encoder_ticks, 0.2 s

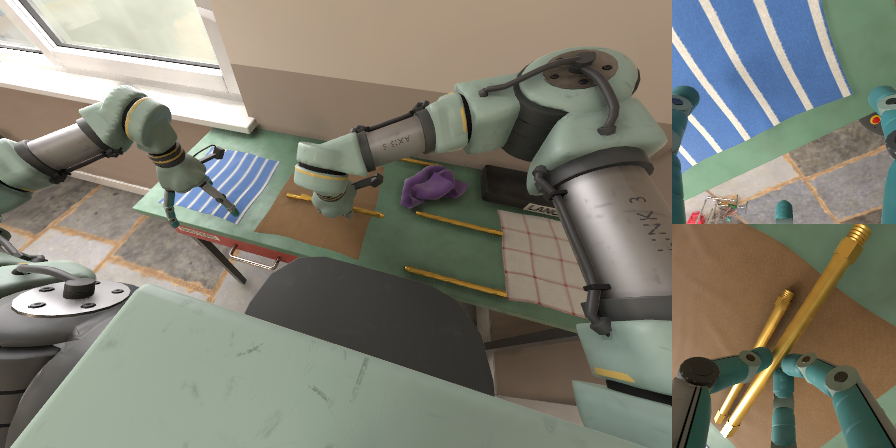R joints 101 -7 -106 107 -136 96 88, 427 112 800, 41 0 -91, -91 -1 -41, 6, tips 0 -19 146, 5 3 147, -7 3 146. L joints 38 83 -36 120 -133 116 -94, 347 446 790, 0 0 -100, 0 -100 0, 142, tips 0 82 147, 71 -41 147, -71 -41 147. Torso joints 221. Base. Head 16 56. Camera 93 23 1245, 53 16 -83, 28 -96 0
3201,1972,839,3266,504,3141,3044,6,0,-19,146,5,3,147,-7,3,146,2475,2990,1636,3418,538,3363,980,142,0,82,147,71,-41,147,-71,-41,147,221,0,0,2048,2234,2686

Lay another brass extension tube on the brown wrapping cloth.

3191,1889,811,3186,455,3141,3067,0,0,-14,144,-3,-1,142,-1,0,142,2475,2989,1636,3418,538,3363,980,142,0,82,147,71,-41,147,-71,-41,147,221,0,0,2048,2234,2686
